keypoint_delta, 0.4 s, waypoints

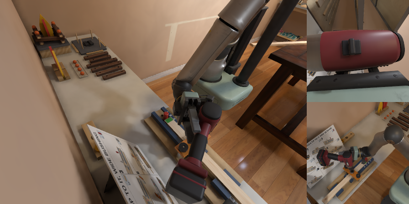R 140 357 234, 0 -5 -100, 1 -100 5, 43. Base. Camera 588, 6 71 70, 100 -8 0

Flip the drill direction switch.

R504510507504469502503556496 B500501500
